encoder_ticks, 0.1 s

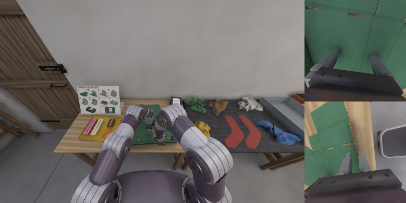R joints -28 25 52 92 -71 18 10, 392 -91 66, 22 -22 -95, -97 2 -23, 24. L joints -20 74 2 69 0 35 -71, 531 18 15, 0 0 -100, 100 -2 0, 94. Torso joints 766. Base. Camera 24 -1 847, 73 -1 -69, -1 -100 0
1734,2332,2634,3094,1235,2256,2160,24,1822,2888,2071,2829,2048,2452,1240,94,766,0,0,2048

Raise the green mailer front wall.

1759,2480,2397,3203,1456,2238,1912,14,1822,2892,2072,2827,2047,2448,1241,94,766,0,0,2048
